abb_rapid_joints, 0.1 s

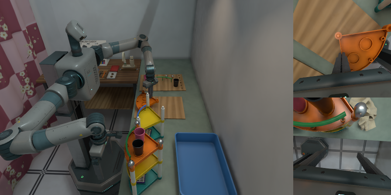R joints 83 96 -73 117 95 -99 21, 384 -580 255, 0 0 -100, 0 -100 0, 128. L joints 94 47 -115 122 80 -70 35, 497 238 74, 0 1 -100, -65 -76 -1, 2. Torso joints 753. Base. Camera 668 -1091 1031, -12 80 -59, 99 14 -2
T_ROB_R: MoveAbsJ [83.1,95.8,-72.5,116.5,95.3,-99.2,21.4], vmax, fine, tool0;
T_ROB_R: g_MoveTo 128.0;
T_ROB_L: MoveAbsJ [93.8,47.3,-114.8,121.6,79.8,-70.1,35.4], vmax, fine, tool0;
T_ROB_L: g_MoveTo 2.2;
Set_torso [752.6];
Set_base [0.0,0.0,0.0];

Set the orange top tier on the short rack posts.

T_ROB_R: MoveAbsJ [83.0,95.8,-72.8,116.6,95.2,-98.8,21.3], vmax, fine, tool0;
T_ROB_L: MoveAbsJ [100.7,48.4,-111.2,123.5,88.8,-75.3,33.6], vmax, fine, tool0;
T_ROB_L: g_MoveTo 0.0;
Set_torso [755.3];
Set_base [0.0,-0.1,0.0];
